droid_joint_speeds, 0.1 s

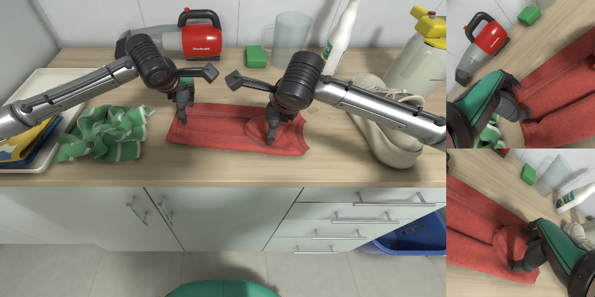R joints 68 44 -69 116 39 -92 77, 493 -120 900, -7 1 -100, 97 -23 -7, 49, tips 15 4 124, 15 94 125, 6 44 74, -10 40 66, -21 39 60. L joints 70 40 -69 102 45 -75 51, 555 96 899, -5 0 -100, -99 15 5, 34, tips 15 -14 124, 15 -83 125, 6 -44 74, -10 -40 66, -22 -39 59. Torso joints 249. Base. Head 0 46. Camera 131 0 1293, 60 0 -80, 0 -100 0

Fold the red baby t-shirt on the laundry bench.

[-0.04, 0.05, -0.03, 0.14, -0.13, 0.00, 0.10, 0.42, -0.002, -0.024, 0.000, -0.002, 0.029, 0.000, 0.000, 0.000, 0.000, 0.000, 0.000, 0.000, 0.000, 0.000, 0.000, 0.00, 0.00, 0.00, 0.01, 0.00, 0.00, 0.00, 0.66, 0.000, 0.000, 0.000, -0.001, 0.013, 0.000, 0.000, 0.000, 0.000, 0.000, 0.000, 0.000, 0.000, 0.000, 0.000, 0.000, 0.000, 0.000, 0.00, 0.00, 0.00]
